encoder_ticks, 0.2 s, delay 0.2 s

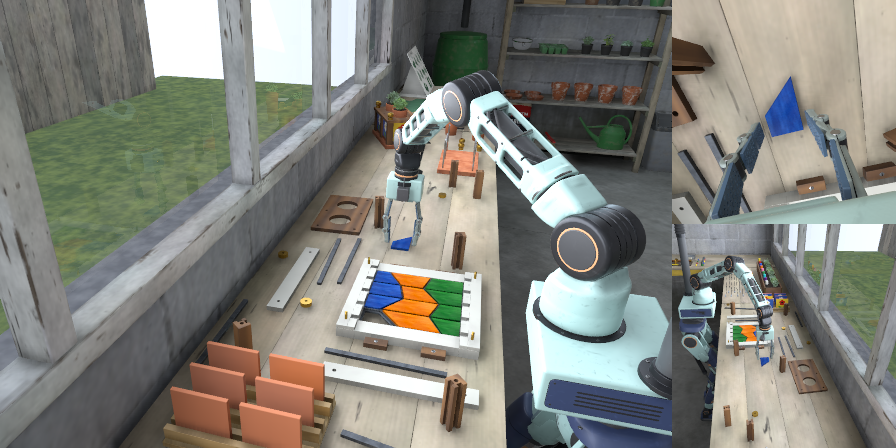R joints 43 57 -18 71 19 55 26, 407 -491 35, 1 0 -100, -100 -1 -1, 65. Torso joints 385. Base. Camera 246 835 708, 23 -87 -43, -96 -26 1
2534,2695,1848,2852,2260,2674,2343,65,385,0,0,2048

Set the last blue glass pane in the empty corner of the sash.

2536,2705,1850,2852,2262,2665,2342,65,385,0,0,2048
